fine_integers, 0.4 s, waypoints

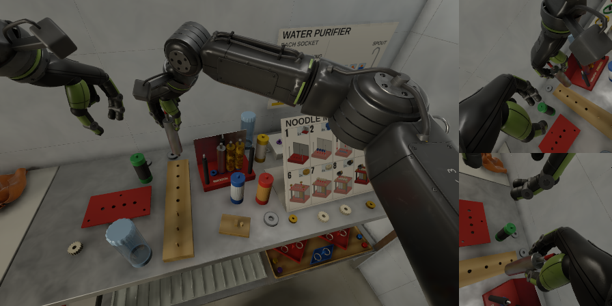R 521 170 1104, 10 -6 -99, 51 86 0, 22, tips 15 30 124, 24 67 125, 6 65 124, -10 43 56, -22 42 51. L 422 257 1180, 1 0 -100, -99 17 -1, 35, tips 15 -22 124, 24 -72 126, 6 -72 125, -10 -40 66, -21 -39 60. Base. Head 2 44. Camera 106 7 1402, 72 2 -69, 3 -100 0
52112,16997,110396,8020,29193,-415,2159,1517,2960,12392,2383,6747,12539,615,6491,12431,-1007,4269,5564,-2194,4172,5053,42191,25671,117975,-20232,23990,-117,3525,1457,-2170,12403,2364,-7188,12563,587,-7203,12492,-973,-4036,6597,-2124,-3863,5983,0,0,0,309,7592

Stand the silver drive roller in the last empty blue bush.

55358,9094,109396,10238,28514,-534,669,1750,5254,11586,2166,5343,12120,606,5639,12117,-1026,4291,5539,-2117,4087,5138,42163,25636,118072,-20220,23980,-108,3527,1468,-2149,12405,2361,-7175,12561,581,-7182,12490,-982,-4008,6543,-2101,-3860,5994,10,15,-1,301,7591
